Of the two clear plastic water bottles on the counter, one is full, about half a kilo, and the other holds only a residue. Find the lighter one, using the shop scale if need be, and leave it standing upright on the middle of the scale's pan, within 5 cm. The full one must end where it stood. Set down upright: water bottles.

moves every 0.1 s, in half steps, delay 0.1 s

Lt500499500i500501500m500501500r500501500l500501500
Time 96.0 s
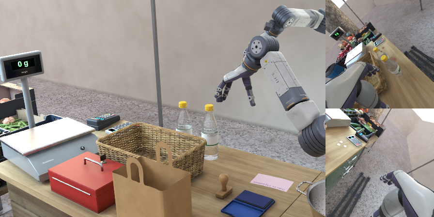C519 R596600677500600500424500565096t515488623i521606624m504606625r487607622l472604602e679565714 L559610583500600500576500435096t515512623i521394624m504394625r487393622l472396602e607619516

L490500509500498500500t500489501i500512501m500512500r500512500l500509505
L474500525500494500500i500513501l500508504
L456500544500488500500t500485501i500513501m500512500r500512500
L443500559500482500500t500487500i500512500m500512500r500512500l501510504
L431500570500474500500t500498500i500501500m500501500r500507500l500505502
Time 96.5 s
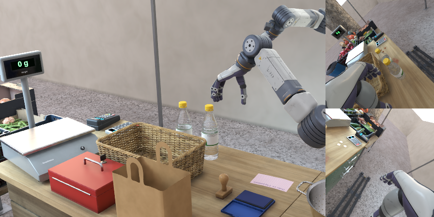C519 R596600677500600500424500565096t515488623i521606624m504606625r487607622l472604602e679565714 L551610591501600499581499441070t515496625i521411626m504409625r488409622l473408608e605605515

L423500576501468501500t500489500i500505500m500503500r500507500l500506501
L420500582501464501500t500496500i500503500m500505500r500504500e479346564
L419500583501462501500t500488500i500506500m500505500e471370590
L417500584501462501500t501478497i500512499m500508499
L417500584501464501500t500496500i500502500m500501500
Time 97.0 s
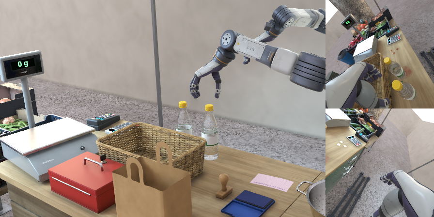C519 R597600677500600500424500565096t515488623i521606624m504606625r487607622l472604602e679565714 L531610610501600499595499468049t515482624i521419626m504416625r488416622l473414609e600569533

L425502578501468501500t500508500i500498500m500501500
L434504570501474501500i500494500
L449508554501482501500
L465516536501490501500
L480516520501494501500
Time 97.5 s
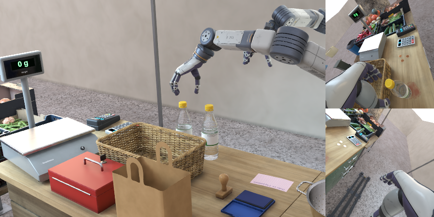C519 R596600677500600500424500565096t515488623i521606624m504606625r487607622l472604602e679565714 L516612626501600500599499488057t515489624i521417625m504417625r488416622l473414609e593560557

L491508508
hold
hold
hold
L497514503t500494500i500505500m500505500r500505500l500505500
L493526507
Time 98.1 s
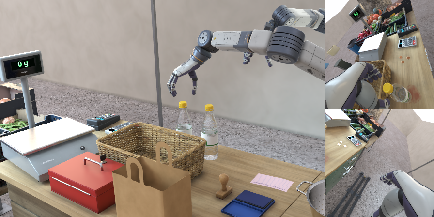C519 R597600677500600500424500565096t515488623i521606624m504606625r487607622l472604602e679565714 L515613627500600500599500489057t515490624i521417625m504417625r488416622l473414609e592561559

L493538507t500494500i500505500m500505500r500505500l500505500
L496540504t500496500i500505500m500505500r500505500l500505500
L499536501t500496500i500505500m500505500r500505500l500505500
L500526500i500505500m500505500r500505500l500505500
L500512500501500501500t500496500i500505500m500505500r500505500l500505500
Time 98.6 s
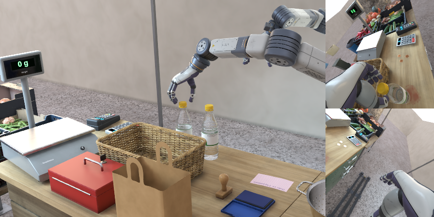C519 R596600677500600500424500565096t515488623i521606624m504606625r487607622l472604602e679565714 L514622628500600500599500489042t515482624i521424625m504424625r488424622l473422609e590563560

Lt500496500i500505500m500505500r500505500l500505500
Lt500496500i500505500m500505500r500505500l500505500
Lt500496500i500505500m500505500r500505500l500505500
Lt500496500i500505500m500505500r500505500l500505500
Lt499496500i500505500m500505500r500505500l500505500
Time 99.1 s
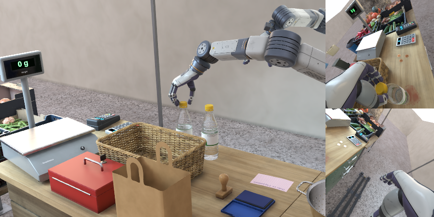C519 R596600677500600500424500565096t515488623i521606624m504606625r487607622l472604602e679565714 L514623628500600500599500489028t516476624i521433625m504433625r488432622l472430609e590563560

Lt499500500i500505500m500500499r500505500l500505500
Li500505500r500505500l500505500
Lt500497500i500501500m500502500r500505500l500505500
Lt501489498i500503499m500504500
Lt502483496i500505498m500505499
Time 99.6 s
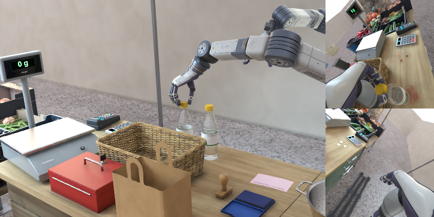C519 R596600677500600500424500565096t515488623i521606624m504606625r487607622l472604602e679565714 L514623628500600500599500489026t515476625i521437626m504434625r488440622l472438609e590563560

L500494500t501489497i500504498
L500482500t501489497i500505498
L500462500500498500500t500488497i499507498m500506498
L503446500500494500500
L501432501500488500500t500487497m500507498
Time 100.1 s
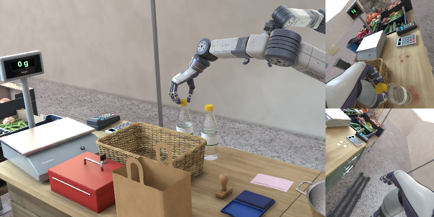C519 R596600677500600500424500565096t515488623i521606624m504606625r487607622l472604602e679565714 L513620628500600500599500489023t516473624i521437625m504433626r488441622l472439609e591562560

L501420501500482500500t500485496i500508498
L500412500500476500500t500483495i500509497m501508497
L500410500499470501500e509478535
L498412491499466501500t500482495i499510497m501509497r500501500l500501500e505486536
L495418480500466500500e501492531
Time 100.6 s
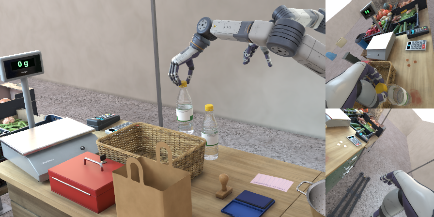C519 R597600677500600500424500565096t515488623i521606624m504606625r487607622l472604602e679565714 L514598628499600500600501510022t516473624i521438625m504434626r488441622l472439609e594555568

L490430458499464499500e502494523
L484448440499464499500
L480468424500464500500
L479484417500466500500
L479496419500472500500
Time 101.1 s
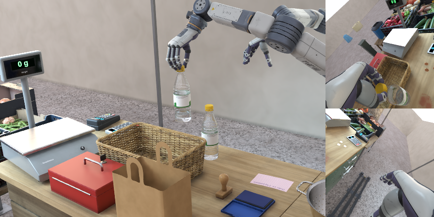C519 R596600677500600500424500565096t515488623i521606624m504606625r487607622l472604602e679565714 L511584616500600500593500537022t515473624i521438625m504434626r488442622l472440609e594554570

L480498424499476501500
L482500435499482501500
L487498450500488500500
L492500467500492500500
hold
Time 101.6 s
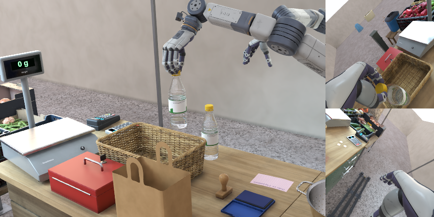C519 R596600677500600500424500565096t515488623i521606624m504606625r487607622l472604602e679565714 L506584598500600500584500555022t515473624i521438625m504434626r488442622l472440609e594555565

hold
hold
hold
L500498500
B501500500
